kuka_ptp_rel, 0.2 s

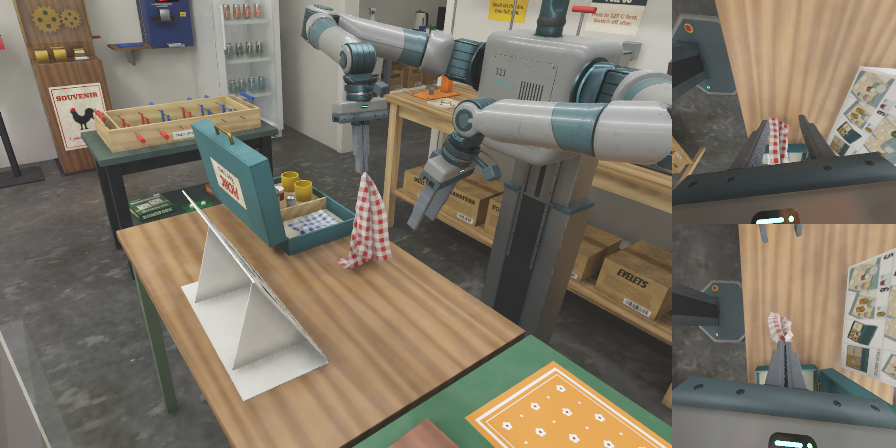R joints 105 41 -101 123 -80 73 -3, 502 -131 1090, 2 17 -99, 99 -12 0, 2. L joints 99 43 -102 129 -92 61 8, 490 93 1048, 8 -34 -94, 98 21 1, 55. Torso joints 783. Base. Camera 1138 751 1526, -47 -74 -48, -85 53 2

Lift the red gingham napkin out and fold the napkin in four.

R: PTP_REL {A1 0.23, A2 -1.00, A3 -0.32, A4 -2.54, A5 0.34, A6 0.60, A7 2.06}
R: GRIP(0.3)
L: PTP_REL {A1 -4.21, A2 2.52, A3 -1.03, A4 -0.33, A5 -6.63, A6 -7.25, A7 2.14}
